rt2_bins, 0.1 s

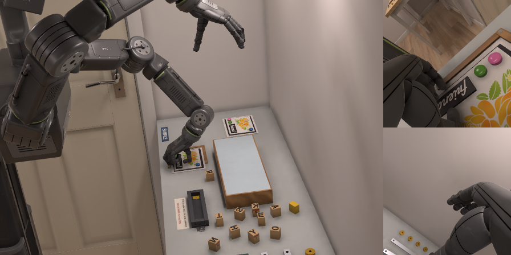R 532 -177 600, 0 0 -100, 100 0 0, 81, tips 13 -10 103, 18 89 104, 3 90 105, -11 90 102, -24 88 86. L 401 320 3, 0 0 -100, 100 0 0, 18, tips 14 -18 91, 14 -61 92, 6 -36 60, -9 -33 53, -18 -33 47. Base. Camera 424 -1541 1114, 2 89 -46, 99 -8 -11

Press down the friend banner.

0 128 128 128 128 128 128 0 128 128 128 128 128 128 128 128 128 128 128 128 128 128 128 128 128 130 128 128 128 197 128 128 128 128 128 128 128 128 128 128 128 128 128 128 128 128 128 128
